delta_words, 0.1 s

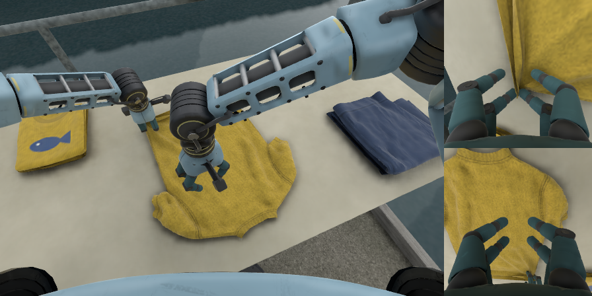R -41 454 211, 1 100 0, -87 1 -50, 30, tips 19 -23 131, 19 23 131, -19 23 131, -19 -23 131. L -250 552 463, -12 94 32, 35 34 -87, 40, tips 19 28 131, 19 -28 131, -19 -8 130, -19 9 130. Base. Head 0 57. Camera 580, 0 84 54, 100 0 0

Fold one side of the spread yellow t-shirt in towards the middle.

R left 34 down 6 near 16 ccw 1 open 1t500501500i500499500m500500500r500499500 L right 0 open 1t500500500i500500500m500510495r500489495 B500500500
